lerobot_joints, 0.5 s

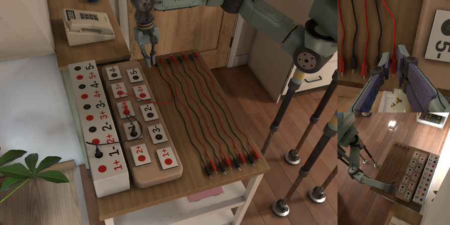R joints 60 105 -93 65 -66 97 -93, 770 -252 58, -8 14 -99, 99 15 -5, 11. Torso joints 618. Base. Camera 1041 749 920, -23 -62 -75, -95 30 4
{"j1.pos": 60.4, "j2.pos": 105.5, "j3.pos": -93.5, "j4.pos": 65.5, "j5.pos": -65.8, "j6.pos": 96.9, "j7.pos": -92.6, "grip.pos": 9, "t1.pos": 617.9, "forward.pos": 0.0, "left.pos": 0.0, "turn_left.pos": 0.0}

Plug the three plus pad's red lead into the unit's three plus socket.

{"j1.pos": 51.3, "j2.pos": 100.4, "j3.pos": -85.2, "j4.pos": 47.0, "j5.pos": -46.2, "j6.pos": 110.3, "j7.pos": -86.1, "grip.pos": 0, "t1.pos": 617.9, "forward.pos": 0.0, "left.pos": 0.0, "turn_left.pos": 0.0}
